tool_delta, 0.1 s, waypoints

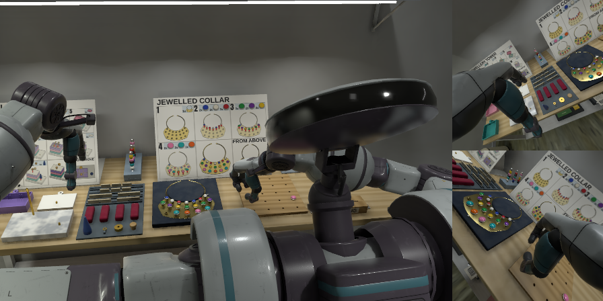R 71 741 1079, -4 100 6, -53 -8 84, 14, tips 24 35 133, 26 82 135, 9 54 92. L -380 544 901, 0 100 0, 18 0 -98, 119, tips 21 14 152, 30 -130 154, 6 -130 154. Base. Camera 795, 1 47 88, 100 -2 0

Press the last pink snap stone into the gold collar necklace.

R444484499501500497501t500499500i500500500m500500500 L501500499500500500500 B500500500
